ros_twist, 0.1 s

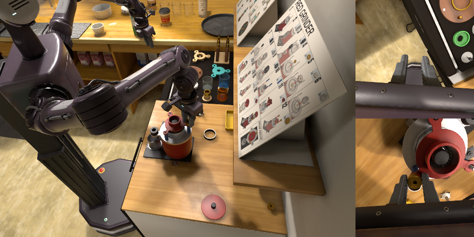R 508 -246 200, 0 0 -100, -43 90 0, 24. L 488 371 196, 15 8 -99, 50 -87 1, 23. Base. Camera 356 -767 856, 14 64 -76, 95 -29 -7

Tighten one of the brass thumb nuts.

right_twist: {linear: {x: 0.000, y: 0.000, z: 0.000}, angular: {x: 0.03, y: 0.01, z: -2.04}}
right_gripper: {position: 0.034}
left_twist: {linear: {x: 0.000, y: 0.000, z: 0.000}, angular: {x: 0.00, y: 0.00, z: 0.00}}
left_gripper: {position: 0.023}
cmd_vel: {linear: {x: 0.000, y: 0.000}, angular: {z: 0.00}}
